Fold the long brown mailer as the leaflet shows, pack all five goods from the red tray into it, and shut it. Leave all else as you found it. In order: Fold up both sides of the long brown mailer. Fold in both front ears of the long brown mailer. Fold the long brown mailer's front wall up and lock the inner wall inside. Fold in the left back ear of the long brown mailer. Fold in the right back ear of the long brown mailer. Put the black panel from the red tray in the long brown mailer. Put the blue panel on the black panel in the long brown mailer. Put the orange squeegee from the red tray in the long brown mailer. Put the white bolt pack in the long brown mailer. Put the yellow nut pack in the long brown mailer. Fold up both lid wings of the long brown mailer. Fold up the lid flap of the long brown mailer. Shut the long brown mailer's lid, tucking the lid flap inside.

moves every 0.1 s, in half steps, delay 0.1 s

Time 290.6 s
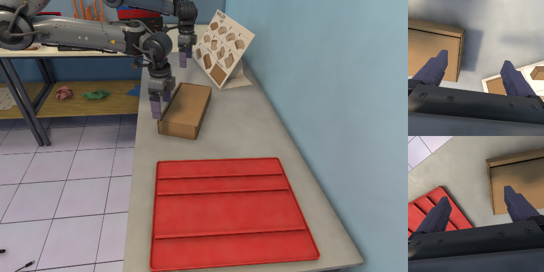C541 R473628430500600500521500598094e391555406 L489628524500600500521500598094e412567550

hold
R501500502
hold
hold
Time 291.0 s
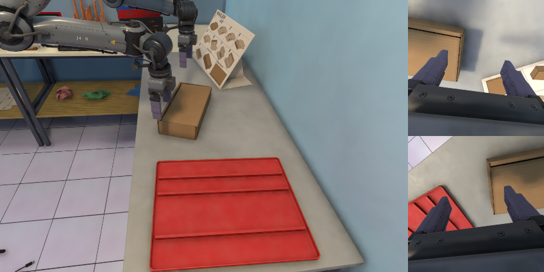C541 R473628429500600500521500598094e392555405 L489628524500600500521500598094e412567550

hold
hold
hold
hold
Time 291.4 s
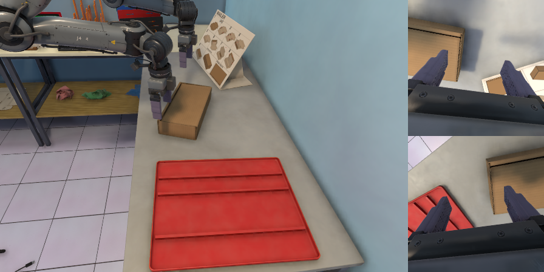C541 R473628429500600500521500598094e392555405 L489628523500600500521500598094e412567550

hold
hold
hold
hold
